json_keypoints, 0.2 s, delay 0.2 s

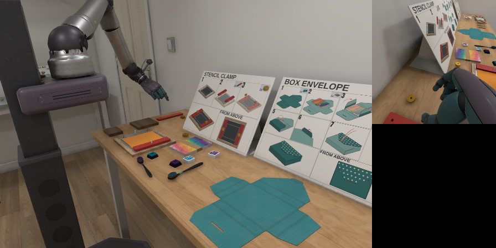R 521 264 130, 54 1 -84, 1 -100 0, 32, tips 15 14 124, 15 79 125, 7 43 74, -10 40 66, -21 39 60. Base. Camera -90 -925 419, 50 81 -32, 83 -55 -8
{"arm": {"points": [456.4, 262.9, 231.0, 521.3, 289.7, 130.2, 521.6, 237.7, 130.0], "thumb": [15.2, 14.1, 124.4], "index": [14.7, 78.8, 125.2], "middle": [6.7, 43.4, 74.2], "ring": [-9.7, 40.2, 65.9], "little": [-21.5, 38.7, 59.8]}, "base": [0.0, 0.0, 0.000]}

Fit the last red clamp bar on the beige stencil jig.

{"arm": {"points": [478.1, 293.5, 188.0, 543.3, 320.1, 87.4, 543.6, 268.1, 87.3], "thumb": [15.3, 13.9, 124.4], "index": [15.2, 79.2, 125.2], "middle": [6.7, 43.4, 74.3], "ring": [-9.8, 40.6, 65.1], "little": [-21.3, 38.6, 59.8]}, "base": [0.1, 0.0, 0.000]}
